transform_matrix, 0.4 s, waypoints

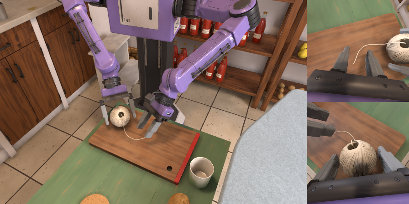R 587 101 53, 51 41 -76, 63 -78 0, 94. L 622 214 65, 50 -36 -79, -58 -81 0, 41. Camera 1094 419 686, -68 -25 -69, -33 94 -1
right matrix: 0.593 0.627 0.505 0.587 0.476 -0.779 0.409 0.101 0.650 -0.002 -0.760 0.053; gripper: 0.094
left matrix: 0.640 -0.583 0.500 0.622 -0.458 -0.813 -0.360 0.214 0.616 0.001 -0.788 0.065; gripper: 0.041

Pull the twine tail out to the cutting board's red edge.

right matrix: 0.588 0.628 0.509 0.594 0.475 -0.778 0.411 0.107 0.654 0.000 -0.756 0.043; gripper: 0.087
left matrix: 0.640 -0.575 0.510 0.627 -0.454 -0.818 -0.353 0.210 0.620 -0.006 -0.784 0.042; gripper: 0.036
